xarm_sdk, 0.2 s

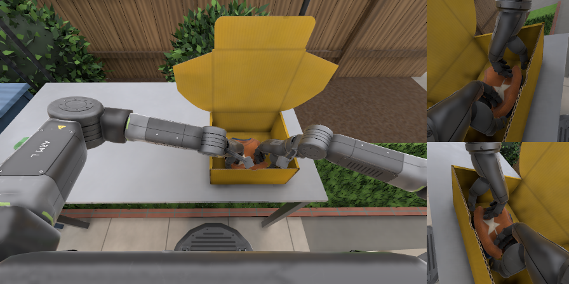R 363 -189 62, -17 0 -99, 77 62 -13, 29, tips 15 25 124, 21 69 125, 4 68 125, -13 69 121, -27 71 109. L 363 -73 63, -17 0 -99, -78 61 13, 29, tips 15 -25 124, 21 -69 125, 4 -69 125, -12 -69 122, -27 -71 110. Base. Head 0 54. Camera 73 -2 630, 57 0 -82, 0 -100 0
right.set_servo_cartesian([362.5, -189.4, 61.8, -172.4, -6.1, 127.8])
right.set_gripper_position(253)
right.move_thumb(15.0, 25.1, 124.3)
right.move_index(21.2, 69.0, 125.3)
right.move_middle(3.9, 68.3, 124.9)
right.move_ring(-12.9, 68.5, 121.4)
right.move_little(-27.2, 70.7, 109.5)
left.set_servo_cartesian([362.5, -73.3, 62.6, 172.2, -5.9, -127.3])
left.set_gripper_position(259)
left.move_thumb(14.8, -24.6, 124.3)
left.move_index(21.1, -68.9, 125.4)
left.move_middle(4.2, -68.8, 125.2)
left.move_ring(-12.2, -69.2, 121.8)
left.move_little(-27.4, -71.1, 109.6)
base.move(0.0, 0.0, 0.0)
head.move(0.1, 54.4)

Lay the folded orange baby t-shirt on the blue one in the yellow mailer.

right.set_servo_cartesian([362.4, -191.3, 77.6, -172.3, -6.1, 127.7])
right.set_gripper_position(248)
right.move_thumb(15.1, 24.9, 123.9)
right.move_index(21.3, 68.9, 125.3)
right.move_middle(3.8, 68.1, 125.0)
right.move_ring(-12.7, 67.8, 121.9)
right.move_little(-27.1, 70.8, 109.5)
left.set_servo_cartesian([362.4, -73.2, 78.5, 172.2, -6.0, -127.3])
left.set_gripper_position(253)
left.move_thumb(14.8, -25.3, 124.3)
left.move_index(21.1, -68.9, 124.7)
left.move_middle(4.2, -68.8, 125.3)
left.move_ring(-12.1, -69.3, 121.7)
left.move_little(-27.4, -71.3, 109.6)
base.move(0.0, -0.1, 0.0)
head.move(0.1, 54.3)
